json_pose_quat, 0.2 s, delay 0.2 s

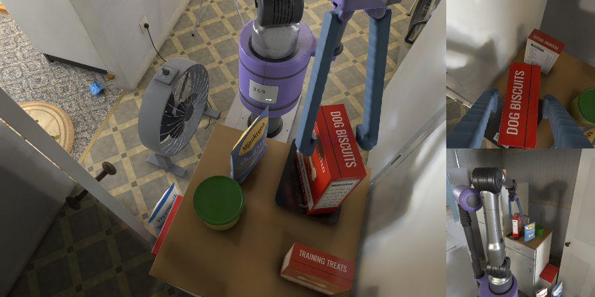R 583 261 746, 38 18 -91, 43 -90 0, 98. Camera 963 180 1331, -43 -20 -88, -35 94 -5
{"arm": {"position": [0.583, 0.261, 0.746], "rotation": [0.045, -0.953, -0.215, -0.210], "gripper": 0.098}}

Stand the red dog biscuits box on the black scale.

{"arm": {"position": [0.511, 0.226, 0.795], "rotation": [0.046, -0.954, -0.215, -0.205], "gripper": 0.107}}
